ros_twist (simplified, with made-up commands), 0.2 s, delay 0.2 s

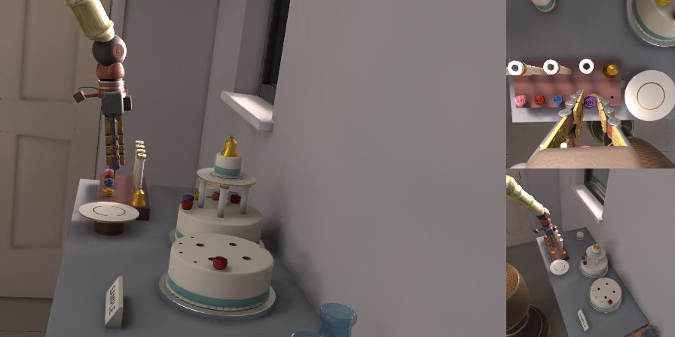R 503 22 133, 14 -6 -99, -36 -93 0, 25. Base. Camera -105 -1398 509, 58 78 -22, 81 -56 15

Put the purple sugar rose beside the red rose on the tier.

twist: {linear: {x: -0.027, y: -0.230, z: 0.018}, angular: {x: -0.01, y: 0.01, z: 0.07}}
gripper: {position: 0.020}
cmd_vel: {linear: {x: 0.000, y: 0.000}, angular: {z: 0.00}}
